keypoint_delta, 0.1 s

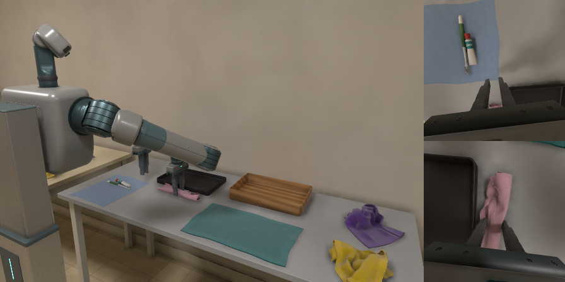R -171 716 1479, 1 100 3, -53 3 -85, 43. L -380 658 1611, -1 100 0, 44 0 90, 25. Base. Camera 1532, 0 28 96, 100 -1 0

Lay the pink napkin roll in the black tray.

R499500499500500497505501504 L500500500 B500500500
